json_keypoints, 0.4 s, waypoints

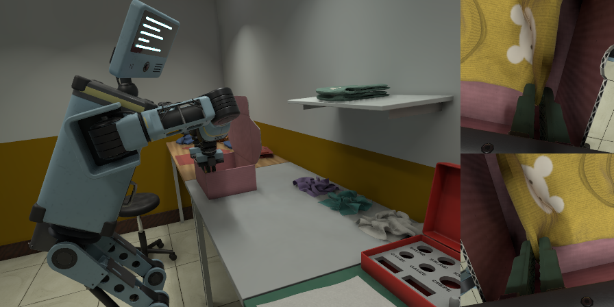R 401 88 66, 3 14 -99, 100 -3 3, 7. L 395 205 67, 3 -14 -99, -100 0 -3, 7. Base. Camera 163 -1114 466, 26 94 -24, 95 -29 -10
{"right": {"points": [397.3, 70.8, 184.9, 387.4, 88.0, 65.8, 414.7, 87.3, 66.5]}, "left": {"points": [391.8, 221.4, 185.7, 381.2, 205.1, 66.5, 408.6, 205.0, 67.2]}, "base": [0.0, 0.0, 0.000]}

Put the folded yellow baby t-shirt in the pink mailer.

{"right": {"points": [397.5, 70.0, 174.5, 383.0, 87.3, 55.8, 410.9, 86.6, 55.6]}, "left": {"points": [391.8, 221.4, 176.3, 377.2, 205.2, 57.5, 405.0, 205.1, 57.3]}, "base": [0.0, -0.2, 0.000]}
